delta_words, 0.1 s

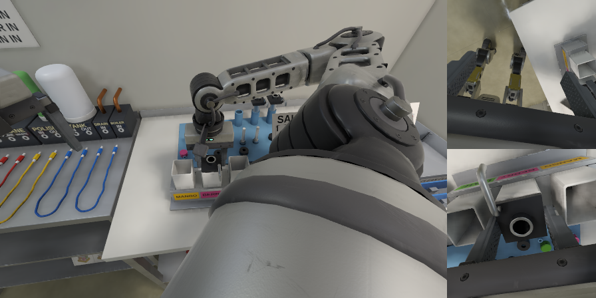R -34 391 332, -1 100 0, -100 -1 -9, 55. L -272 206 162, 0 100 0, 49 0 87, 110. Base. Head -61 46. Camera 541, 0 72 70, 100 0 0

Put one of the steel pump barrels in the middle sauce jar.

R down 1 tipright 1 open 10 L right 0 B500500500
